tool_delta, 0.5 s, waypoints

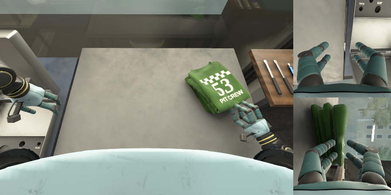R 403 572 229, -40 9 91, -3 -100 8, 26, tips 19 -24 131, 19 19 130, -19 18 130, -19 -21 130. L -376 486 195, -8 100 0, -100 -8 0, 63, tips 19 40 131, 19 -40 131, -19 -40 131, -19 40 131. Base. Head 0 64. Camera 658, 0 90 44, 100 0 0

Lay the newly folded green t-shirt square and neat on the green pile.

R500499489500500500521t500492500i500513501m500514501r500489501 L499500500500500500501t500500500i500500500m500500500r500500500 B500500500 E497500
